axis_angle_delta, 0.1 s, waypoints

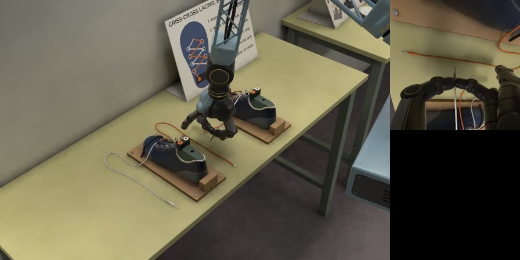R 667 -127 46, 12 -10 -99, 99 -8 12, 0, tips 0 -12 159, 30 98 175, 0 9 162, -30 98 176. Base. Camera 60 969 1087, 41 -66 -63, -86 -52 -2

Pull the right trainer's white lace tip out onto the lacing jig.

position: -0.3 0.4 -1.0; rotation: 0.83 -0.33 0.45 4.3; thumb: 0.0 1.8 -1.3; index: 0.0 0.1 -0.1; middle: 0.0 -2.9 -2.2; ring: 0.0 0.0 0.0
